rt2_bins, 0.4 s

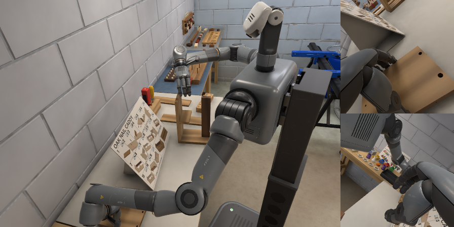R 395 -6 339, -28 27 -92, -49 79 38, 46, tips 17 15 124, 26 78 125, 6 78 125, -15 78 121. L 393 530 13, -2 -6 -100, -33 94 -5, 96, tips 17 18 119, 30 -111 121, 6 -110 124, -18 -110 120. Base. Camera -146 811 892, 52 -64 -57, -81 -58 -8

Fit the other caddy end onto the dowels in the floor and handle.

0 158 125 133 145 166 90 133 128 128 128 128 128 128 128 128 128 128 128 128 130 128 163 130 122 128 0 128 128 128 128 128 128 128 128 128 128 128 128 128 128 128
